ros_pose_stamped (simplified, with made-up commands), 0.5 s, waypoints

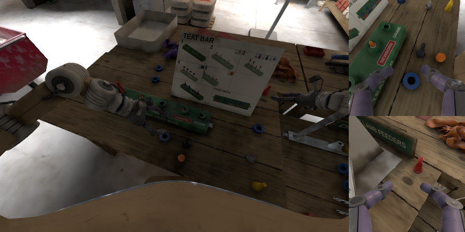R 490 -491 90, 71 19 -68, 25 -97 -1, 49, tips 0 -33 146, 0 32 146. L 335 39 107, 1 -70 -71, -100 -2 0, 49, tips 0 33 147, 0 -33 147. Base. Head 0 57. Camera 90 -2 542, 54 0 -84, 0 -100 0
right_pose: {position: {x: 0.4903, y: -0.4914, z: 0.0897}, orientation: {x: -0.909, y: -0.113, z: -0.398, w: 0.054}}
right_gripper: {position: 0.0487}
right_thumb: {thumb_x: 0.0000, thumb_y: -0.0332, thumb_z: 0.1456}
right_index: {index_x: 0.0000, index_y: 0.0321, index_z: 0.1464}
left_pose: {position: {x: 0.3350, y: 0.0395, z: 0.1070}, orientation: {x: 0.661, y: -0.648, z: 0.270, w: 0.265}}
left_gripper: {position: 0.0490}
left_thumb: {thumb_x: 0.0000, thumb_y: 0.0330, thumb_z: 0.1465}
left_index: {index_x: 0.0000, index_y: -0.0326, index_z: 0.1468}
base: {forward: 0.0000, left: 0.0000, turn_left: 0.000}
head: {pan: 0.001, tilt: 0.995}

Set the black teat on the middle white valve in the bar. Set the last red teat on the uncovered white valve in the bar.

right_pose: {position: {x: 0.5643, y: -0.5035, z: 0.0824}, orientation: {x: -0.927, y: -0.019, z: -0.375, w: 0.007}}
right_thumb: {thumb_x: 0.0000, thumb_y: -0.0333, thumb_z: 0.1456}
right_index: {index_x: 0.0000, index_y: 0.0321, index_z: 0.1463}
left_pose: {position: {x: 0.2920, y: -0.0297, z: 0.0832}, orientation: {x: 0.611, y: -0.698, z: 0.247, w: 0.281}}
left_gripper: {position: 0.0493}
left_thumb: {thumb_x: 0.0000, thumb_y: 0.0329, thumb_z: 0.1466}
left_index: {index_x: 0.0000, index_y: -0.0333, index_z: 0.1468}
base: {forward: -0.0001, left: -0.0002, turn_left: 0.000}
head: {pan: 0.000, tilt: 0.994}
